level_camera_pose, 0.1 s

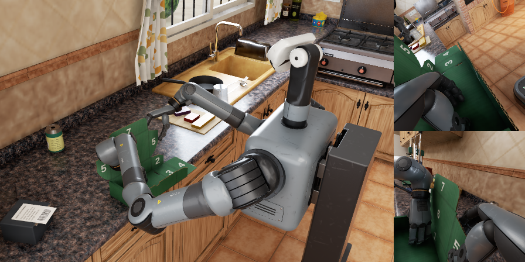R -138 815 1359, -15 87 -48, -97 -21 -8, 37, tips 17 22 123, 26 75 125, 6 77 124, -15 79 121. L -189 944 1181, 4 99 -16, -55 -12 -83, 31, tips 17 -23 124, 26 -70 125, 6 -70 124, -15 -71 121. Base. Camera 1866, 2 50 87, 100 -4 0
R466704590485587452403479492037t500500500i500500500m500500500r500500500 L453736545504599484445488417031t500500500i500500500m500500500r500500500 B500500500

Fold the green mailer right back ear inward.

R468706594483587454401484506046t500495501i500502500m500499500r500498500 L453740545504598481445487418044m500473504
